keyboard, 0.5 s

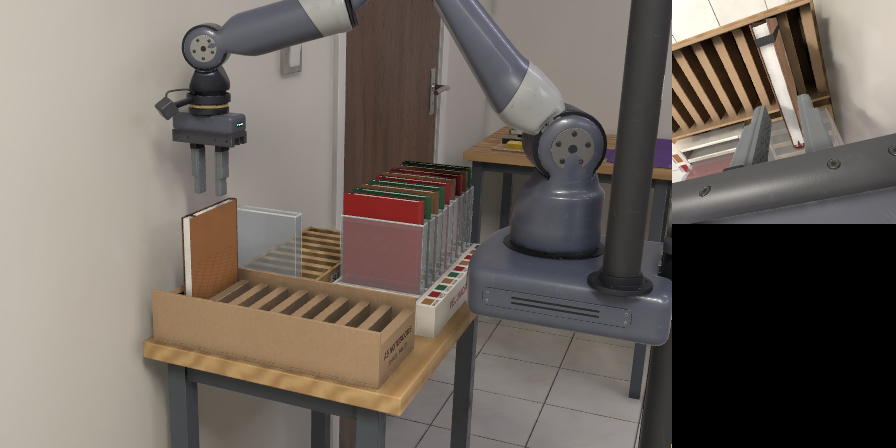R -199 317 1312, 0 100 1, -91 -1 41, 28. Base. Camera 564, 0 28 96, 100 -2 0

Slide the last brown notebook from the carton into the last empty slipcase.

> f34
